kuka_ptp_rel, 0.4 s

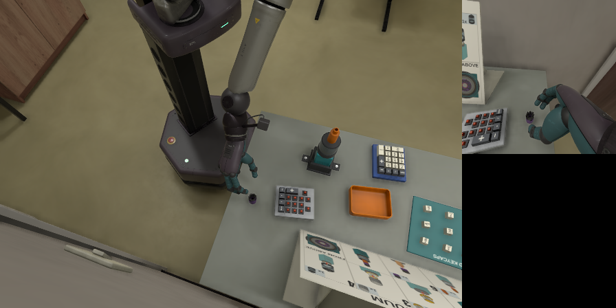R joints -28 67 -43 114 -4 -24 106, 554 -135 89, 48 15 -87, 29 -96 -1, 41, tips 15 19 124, 24 75 125, 6 75 125, -10 41 66, -22 39 60. Torso joints 742. Base. Camera 803 -312 891, -39 21 -89, 60 80 -7

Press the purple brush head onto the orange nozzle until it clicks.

PTP_REL {A1 0.60, A2 2.64, A3 0.19, A4 -1.80, A5 0.98, A6 0.40, A7 1.52}
GRIP(40.6)
